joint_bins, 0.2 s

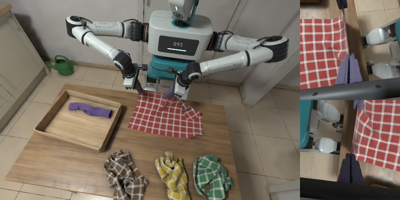R joints 117 60 -114 128 -62 73 -26, 303 -172 117, -20 27 -94, 98 -3 -21, 2. L joints 121 23 -118 120 -57 46 -13, 308 -14 109, -14 -34 -93, -99 3 14, 2. Torso joints 304. Base. Camera 869 -77 800, -59 -3 -80, -14 99 6

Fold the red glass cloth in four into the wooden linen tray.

128 128 128 128 128 128 128 1 130 134 126 131 128 133 125 11 128 128 128 128
